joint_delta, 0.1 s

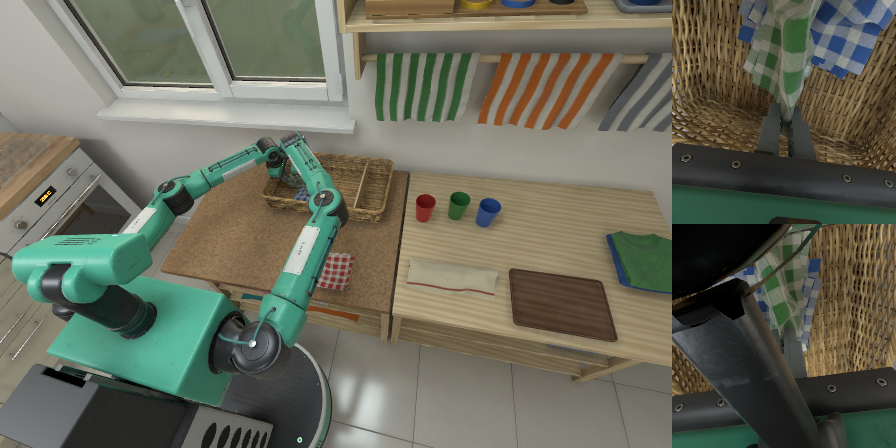R joints 93 9 -100 50 89 -74 -50, 815 -70 120, 23 1 -97, 97 3 23, 3. L joints 85 4 -87 45 76 -78 -47, 815 36 85, 22 0 -98, -97 -4 -22, 8. Torso joints 541. Base. Camera -34 -526 1038, 55 23 -80, 25 -96 -11

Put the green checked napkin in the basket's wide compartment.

R490500504503511479499501 L491497503494512478494498 B500500500
